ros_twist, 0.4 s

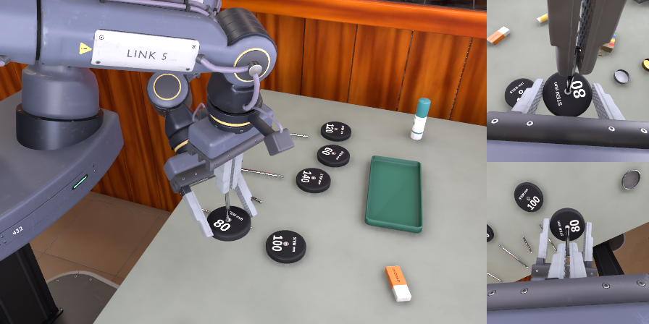R 478 80 182, -16 5 -99, -30 -95 0, 5. L 478 80 105, 67 -37 -64, -48 -88 0, 69. Camera 765 -372 628, -39 69 -61, 88 48 -2

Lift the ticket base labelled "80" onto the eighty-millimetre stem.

right_twist: {linear: {x: 0.002, y: 0.000, z: 0.000}, angular: {x: 0.01, y: 0.01, z: -2.09}}
right_gripper: {position: 0.000}
left_twist: {linear: {x: 0.000, y: 0.000, z: 0.000}, angular: {x: 0.00, y: 0.00, z: 0.00}}
left_gripper: {position: 0.059}
